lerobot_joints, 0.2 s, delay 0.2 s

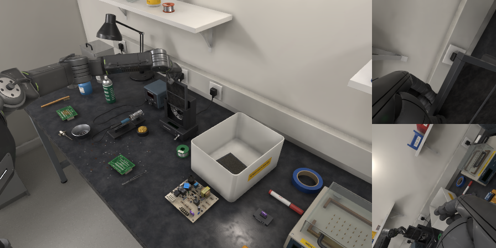R joints 14 43 -2 110 -61 64 -129, 449 -161 413, -35 93 13, 88 37 -31, 81, tips 13 -10 103, 18 89 104, 3 90 105, -11 90 102, -24 88 86. L joints 34 73 -29 71 31 -68 34, 471 702 273, -23 37 -90, -73 -68 -9, 5, tips 12 -31 104, 20 -48 105, 5 -48 105, -9 -35 47, -18 -35 43. Torso joints 928. Camera 550 -330 858, -2 78 -63, 100 1 -1
{"right_j1.pos": 14.2, "right_j2.pos": 43.0, "right_j3.pos": -2.5, "right_j4.pos": 109.9, "right_j5.pos": -61.0, "right_j6.pos": 64.2, "right_j7.pos": -128.9, "right_grip.pos": 100, "right_thumb_x.pos": 12.5, "right_thumb_y.pos": -10.4, "right_thumb_z.pos": 103.3, "right_index_x.pos": 17.7, "right_index_y.pos": 89.0, "right_index_z.pos": 104.3, "right_middle_x.pos": 3.3, "right_middle_y.pos": 89.6, "right_middle_z.pos": 105.3, "right_ring_x.pos": -10.5, "right_ring_y.pos": 89.9, "right_ring_z.pos": 102.2, "right_little_x.pos": -23.6, "right_little_y.pos": 87.9, "right_little_z.pos": 85.8, "left_j1.pos": 33.5, "left_j2.pos": 72.8, "left_j3.pos": -29.1, "left_j4.pos": 71.0, "left_j5.pos": 30.5, "left_j6.pos": -68.3, "left_j7.pos": 33.9, "left_grip.pos": 6, "left_thumb_x.pos": 12.4, "left_thumb_y.pos": -30.5, "left_thumb_z.pos": 104.1, "left_index_x.pos": 20.2, "left_index_y.pos": -47.8, "left_index_z.pos": 105.0, "left_middle_x.pos": 5.2, "left_middle_y.pos": -48.1, "left_middle_z.pos": 104.8, "left_ring_x.pos": -8.8, "left_ring_y.pos": -35.4, "left_ring_z.pos": 46.9, "left_little_x.pos": -18.5, "left_little_y.pos": -35.2, "left_little_z.pos": 42.8, "t1.pos": 927.6}

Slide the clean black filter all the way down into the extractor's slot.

{"right_j1.pos": 14.2, "right_j2.pos": 43.0, "right_j3.pos": -2.5, "right_j4.pos": 109.8, "right_j5.pos": -61.0, "right_j6.pos": 64.3, "right_j7.pos": -128.9, "right_grip.pos": 100, "right_thumb_x.pos": 12.5, "right_thumb_y.pos": -10.3, "right_thumb_z.pos": 103.3, "right_index_x.pos": 17.8, "right_index_y.pos": 89.0, "right_index_z.pos": 104.3, "right_middle_x.pos": 3.3, "right_middle_y.pos": 89.6, "right_middle_z.pos": 105.3, "right_ring_x.pos": -10.6, "right_ring_y.pos": 89.9, "right_ring_z.pos": 102.2, "right_little_x.pos": -23.6, "right_little_y.pos": 87.8, "right_little_z.pos": 85.8, "left_j1.pos": 33.1, "left_j2.pos": 68.3, "left_j3.pos": -30.4, "left_j4.pos": 64.4, "left_j5.pos": 28.8, "left_j6.pos": -64.0, "left_j7.pos": 33.3, "left_grip.pos": 0, "left_thumb_x.pos": 14.5, "left_thumb_y.pos": -48.7, "left_thumb_z.pos": 96.6, "left_index_x.pos": 17.8, "left_index_y.pos": -39.2, "left_index_z.pos": 101.6, "left_middle_x.pos": 4.3, "left_middle_y.pos": -40.0, "left_middle_z.pos": 101.1, "left_ring_x.pos": -9.0, "left_ring_y.pos": -35.6, "left_ring_z.pos": 46.7, "left_little_x.pos": -18.1, "left_little_y.pos": -35.2, "left_little_z.pos": 42.8, "t1.pos": 927.7}
